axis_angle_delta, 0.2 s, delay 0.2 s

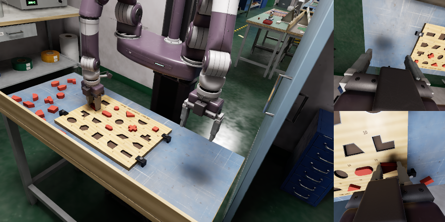R 307 -162 40, -10 -4 -99, 1 -100 4, 41. L 372 381 235, 1 0 -100, 0 -100 0, 94. Base. Camera 953 564 682, -74 -39 -55, -54 83 15

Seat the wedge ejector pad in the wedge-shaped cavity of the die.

right position: -0.2 -0.1 -0.9; rotation: 0.42 -0.91 0.01 5.1; gripper: 3.2
left position: 0.0 0.0 0.0
base: 0.0 0.0 0.0
